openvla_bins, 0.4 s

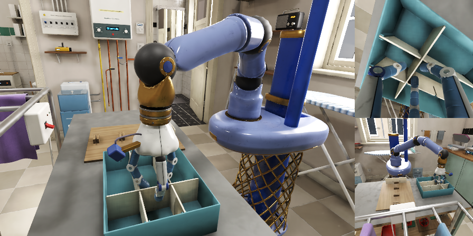R -47 146 430, -4 95 32, -33 -31 89, 31, tips 0 -27 146, 18 12 145, -17 12 145. Base. Camera 353, 3 -94 -34

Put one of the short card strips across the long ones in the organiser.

130 87 133 129 114 123 78 128 129 128 125 127 128 130 126 128 128 128 128
